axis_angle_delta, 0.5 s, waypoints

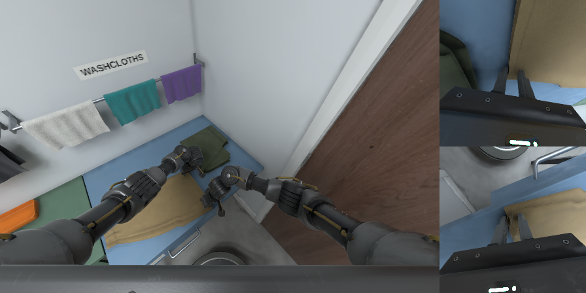R 413 55 818, 2 27 -96, -56 80 22, 22. L 591 186 818, 9 33 -94, -56 80 22, 22. Base. Head 0 50. Camera 126 -3 1621, 64 0 -77, 0 -100 0

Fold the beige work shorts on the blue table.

right position: -0.5 0.8 -0.2; rotation: 0.85 0.53 0.02 4.6; gripper: 0.8
left position: -0.5 0.9 -0.2; rotation: 0.80 0.60 0.00 3.9; gripper: 0.8
base: 0.0 0.0 0.0
